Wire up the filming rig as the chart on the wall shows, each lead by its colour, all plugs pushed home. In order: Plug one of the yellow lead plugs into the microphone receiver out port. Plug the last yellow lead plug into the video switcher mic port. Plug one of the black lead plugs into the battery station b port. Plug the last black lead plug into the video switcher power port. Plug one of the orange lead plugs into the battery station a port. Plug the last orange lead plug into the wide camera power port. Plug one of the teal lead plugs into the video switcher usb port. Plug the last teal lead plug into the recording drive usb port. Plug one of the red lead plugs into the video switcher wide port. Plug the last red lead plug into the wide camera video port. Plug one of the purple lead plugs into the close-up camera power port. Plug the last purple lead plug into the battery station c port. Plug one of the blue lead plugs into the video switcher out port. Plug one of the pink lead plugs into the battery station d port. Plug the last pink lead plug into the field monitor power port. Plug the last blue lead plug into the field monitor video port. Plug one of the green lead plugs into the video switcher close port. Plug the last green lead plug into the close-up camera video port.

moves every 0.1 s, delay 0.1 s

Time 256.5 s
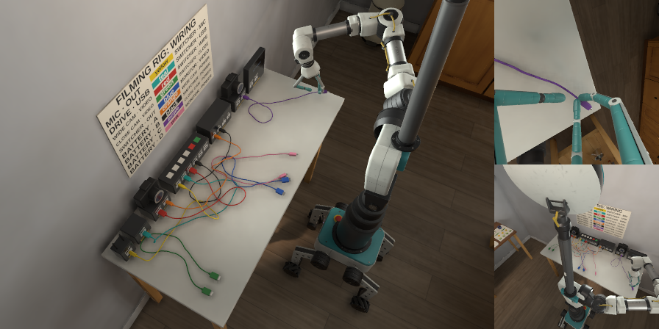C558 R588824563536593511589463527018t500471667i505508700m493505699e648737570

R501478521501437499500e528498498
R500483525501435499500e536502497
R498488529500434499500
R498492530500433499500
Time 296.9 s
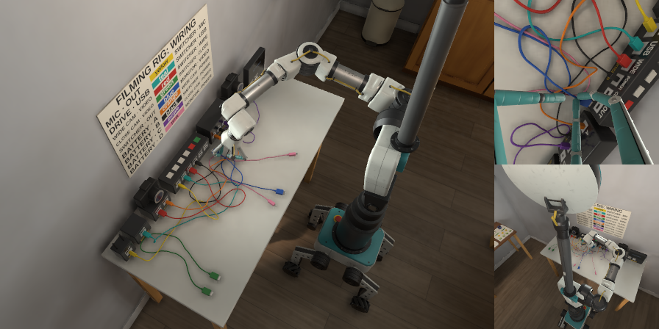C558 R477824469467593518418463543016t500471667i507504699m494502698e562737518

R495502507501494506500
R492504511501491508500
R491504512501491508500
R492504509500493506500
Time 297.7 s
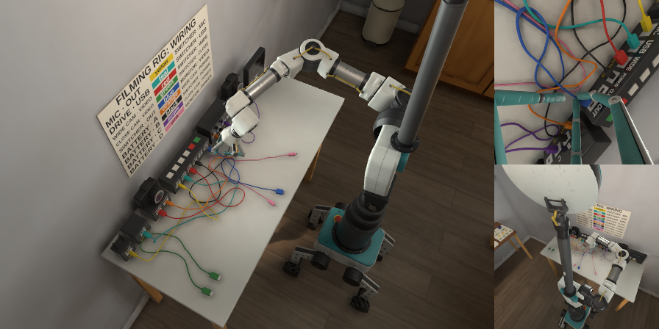C558 R472826473457589514418454534016t500471667i507504699m494502698e565739524

R497500500
R497500501
R497499501
hold
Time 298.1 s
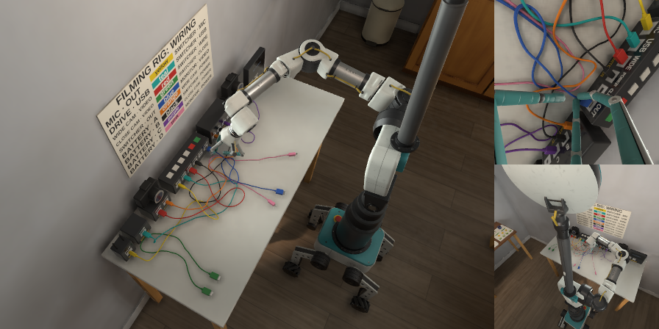C558 R471826474457589514418455534015t500471667i507504699m494502698e565739524

R497498500
hold
hold
hold
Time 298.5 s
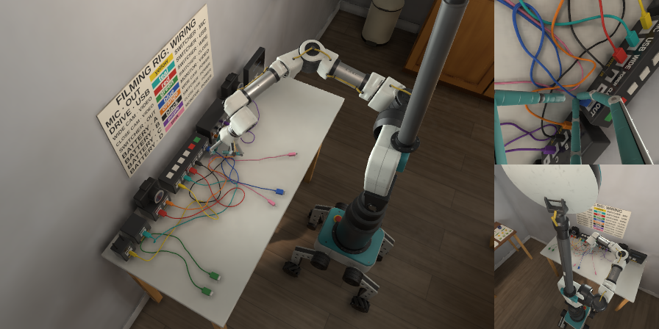C558 R470826474457589514418455534015t500471667i507503699m494501698e564739524

R497499501
R495498502
R493498503501501500500
R492498503
R491499503
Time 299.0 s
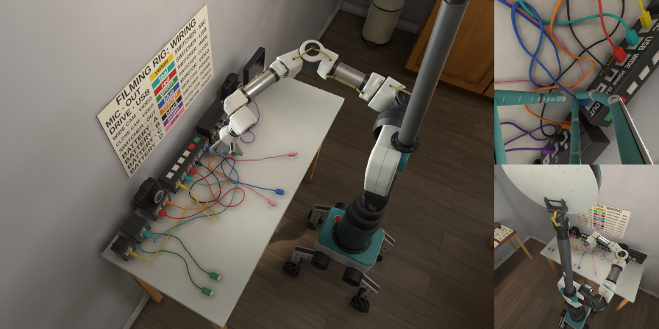C558 R470826475457589514418455534015t500471667i507501698m495499697e564739523

R491499503500501501500i494502499m503505501
R490498504500502501500i491506499m505510502
R489498504i487509499m507514502
R489497505501502501500i485510498m507515502
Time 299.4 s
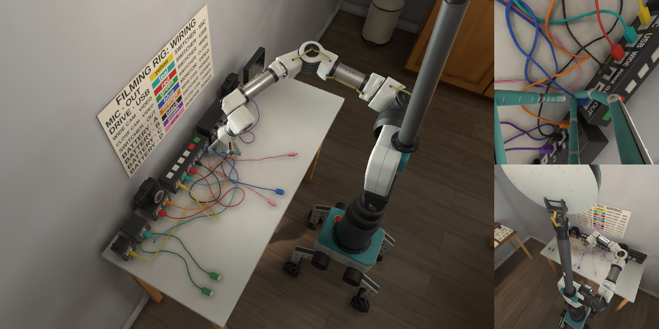C558 R468826475458589515418455535017t500471667i507497698m494495697e564740522

R488498506i484509497m506515502
R488498506501502501500i483509496m508514500
R487498507
hold
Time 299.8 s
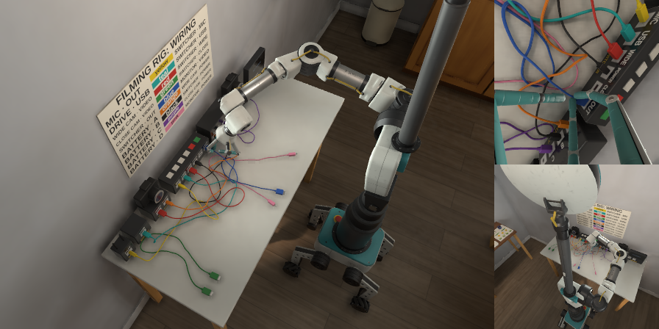C558 R467825475458590516418456537018t500471667i504496698m491494698e563740520

R491499507
R497500504
R503502501
R507503499
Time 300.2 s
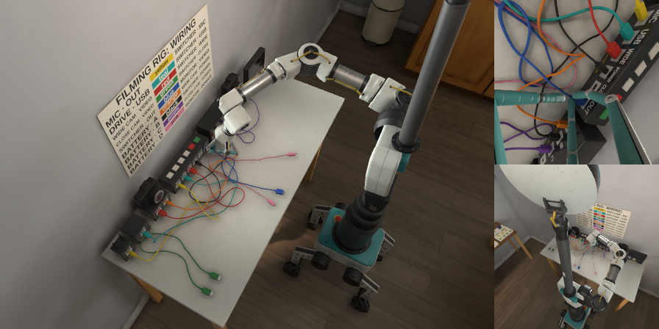C558 R467825475458590516419456537018t500471667i504495697m491493698e563740521

R509503498
R508502498
R506502499i499498498m508501497
Ri498493497m513497495
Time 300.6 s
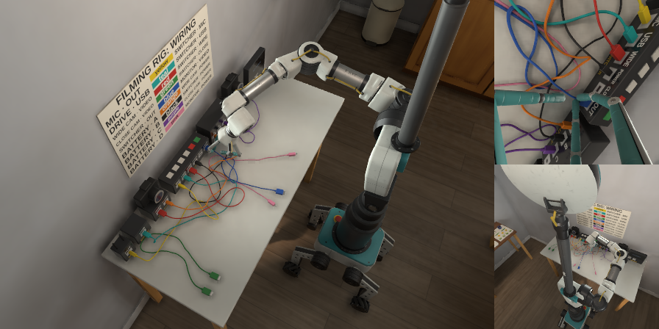C558 R469826474458589516419455537017t500471667i504506699m491504700e563740522

Ri495488495m516494493
Ri490487493m518493492
Ri485487492m518493492
R502499496i482491492
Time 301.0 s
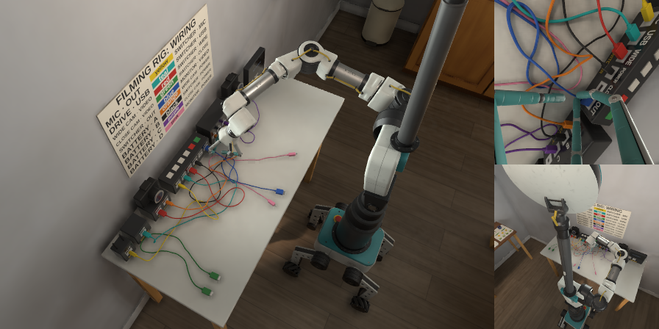C558 R470826475457589517419454537014t500471667i508500698m497501697e564739522

hold
Ri510506500m486508503
Ri509505499m486509503
Ri510505499m485509503
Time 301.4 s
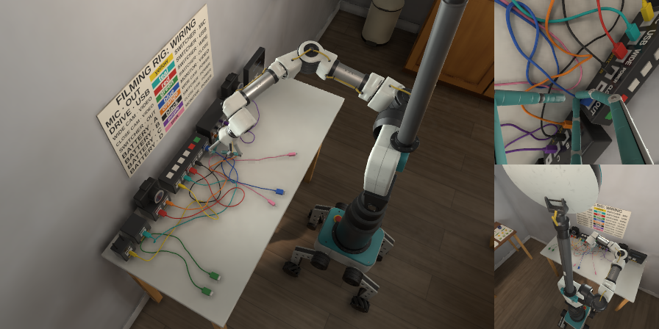C558 R470827475457589517419454537020t500471667i511501697m492504699e563739522

Ri502503501m496503500
Ri497502502m503498499
Ri495501502m506497499
hold
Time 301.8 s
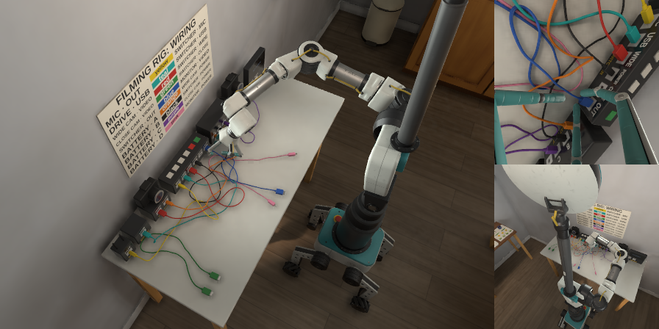C558 R470827474457589517419454537030t500471667i516506698m484509700e564739522

hold
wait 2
R501497498
R502495498
R504489496
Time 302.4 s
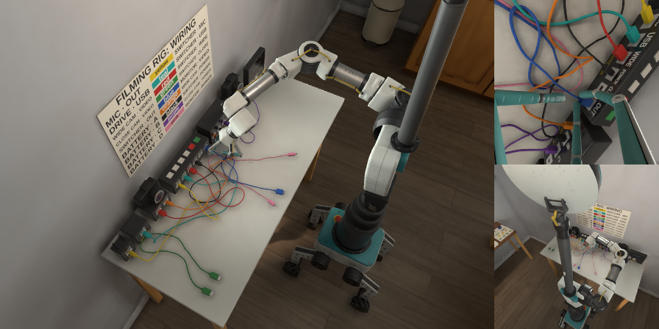C558 R470826474457589517419454537024t500471667i512506699m488507699e564739522

R508484495501501500500
R514479493501504499500
R521476491502509499500
R528477489501518499500
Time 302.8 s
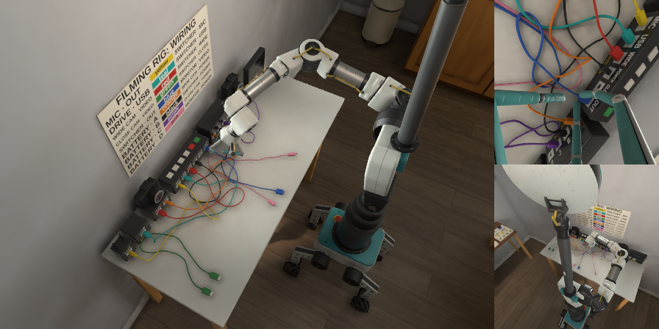C558 R473822473458589518420454539024t500471667i512506699m488507699e564735522

R534482488501527498500
R540488488500537498500
R544494488499544498500
R546498489499548499500
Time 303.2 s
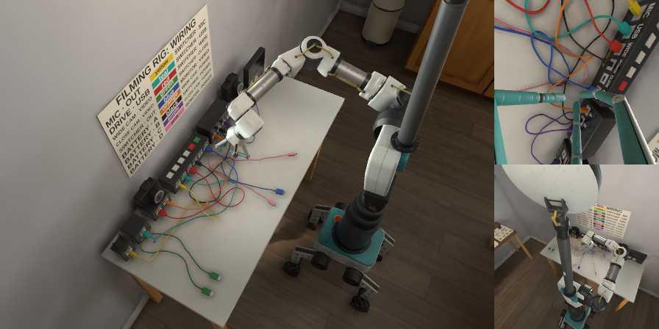C558 R482817471465589528431455557024t500471667i512506699m488507699e563731518

R546500491499550499500
R546501493499550499500e491502481
R546502494499551499500
R546502494499551499500
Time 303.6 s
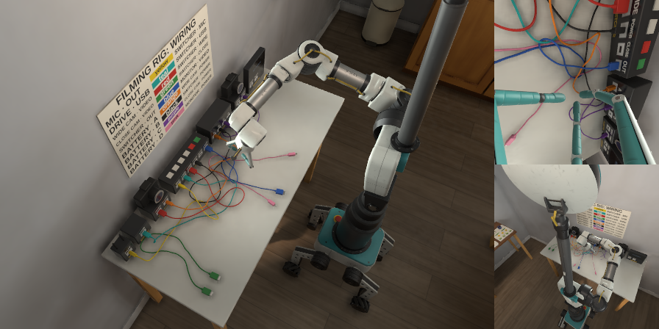C558 R498817469484590540469457585024t500471667i512506699m488507699e560730511

R547502495498551499500
R546502496498551500500
R547501498498551500500
R547502499499551500500
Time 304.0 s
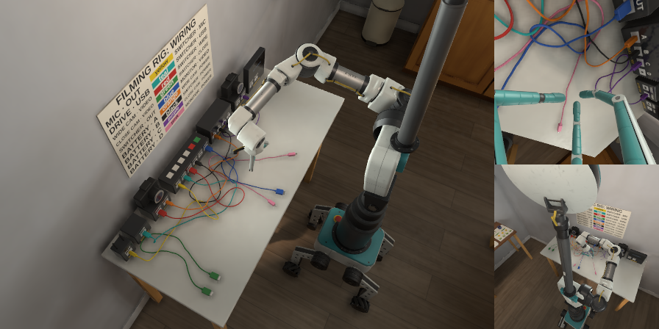C558 R516818468510592539525460588024t500471667i512506699m488507699e560733512

R548504499499550500500
R548506500499550500500
R548508500499550501500e519511538
R546510501499547501500
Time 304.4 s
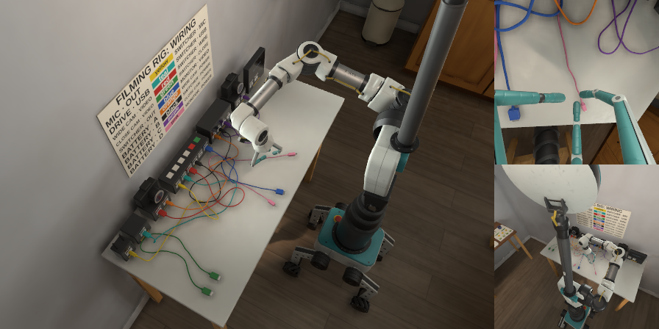C558 R533819467528592526568461562024t500471667i512506699m488507699e564737522

R541510501499542501500
R533509500499532500500
R523507500499523500500
R514504499500513499500
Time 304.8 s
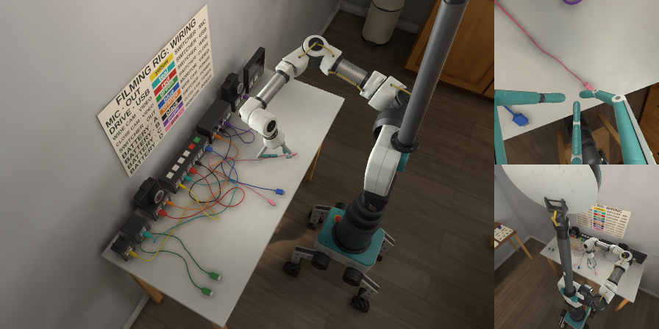C558 R545822467535593512588463530024t500471667i512506699m488507699e569739530

hold
hold
R500499498500501500500
R500499499
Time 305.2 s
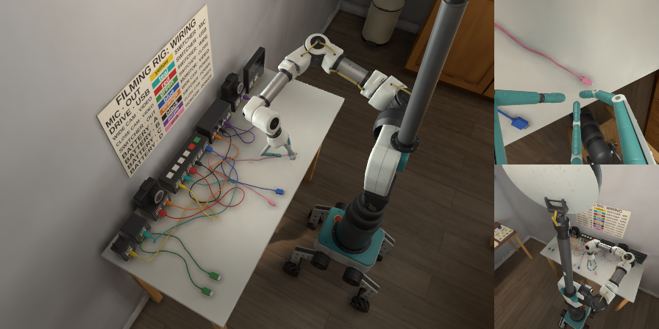C558 R548824467537593508591463520024t500471667i512506699m488507699e571740533

hold
R500501502
R498506508500501500500
R496512516500503500500
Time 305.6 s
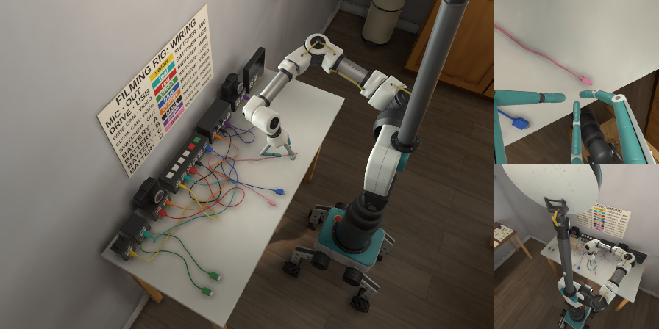C558 R548824467536593508591463520024t500471667i512506699m488507699e571740534

R494519524500505500500
R494522524
R497521518500503500500
R499517510
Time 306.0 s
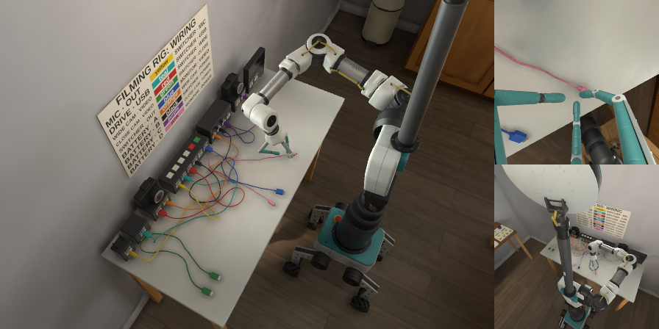C558 R546830474537593506591463516024t500471667i512506699m488507699e574744538

R501513503
R502508500
R503505499
hold
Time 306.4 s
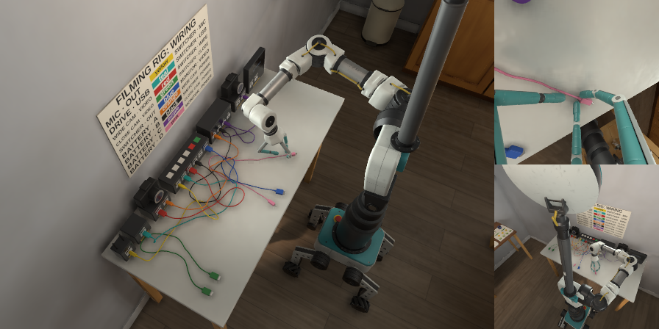C558 R546834476537593505592463515024t500471667i512506699m488507699e575746539

hold
hold
hold
Ri491496499m509495499
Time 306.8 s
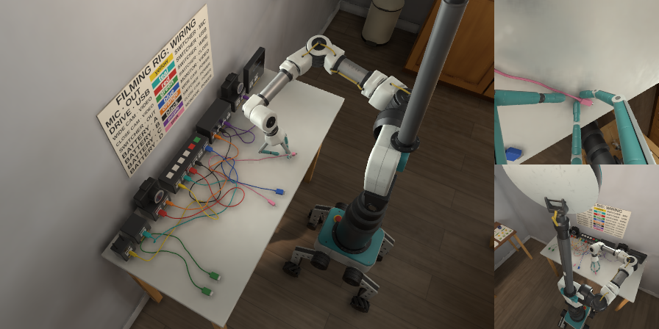C558 R547835476537593505592463515024t500471667i512506699m488507699e575746539

hold
hold
Ri490495497m509495497
Ri486494496m514493495
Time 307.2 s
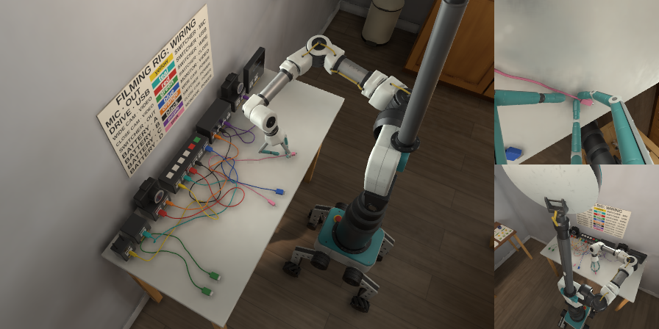C558 R547835476537593505592463515018t500471667i508504699m492504700e575746539

Ri482493494m517492493
Ri480494492m521492491
R500500499i478495491m522494491
Ri477497491m523496491
